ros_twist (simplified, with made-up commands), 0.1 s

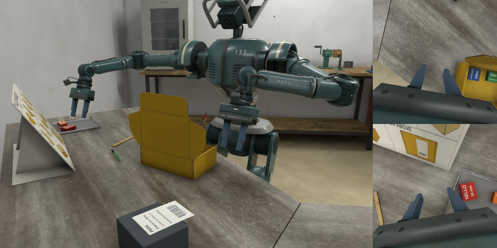R 459 -577 98, 38 5 -92, 11 -99 -1, 58. L 505 222 131, 38 -1 -92, 0 -100 0, 40. Base. Camera 1287 605 466, -78 -55 -30, -57 82 -1

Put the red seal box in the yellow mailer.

right_twist: {linear: {x: 0.008, y: -0.239, z: -0.006}, angular: {x: 0.04, y: 0.00, z: 0.07}}
right_gripper: {position: 0.058}
left_twist: {linear: {x: 0.000, y: 0.000, z: 0.000}, angular: {x: 0.00, y: 0.00, z: 0.00}}
left_gripper: {position: 0.040}
cmd_vel: {linear: {x: 0.000, y: 0.000}, angular: {z: 0.00}}
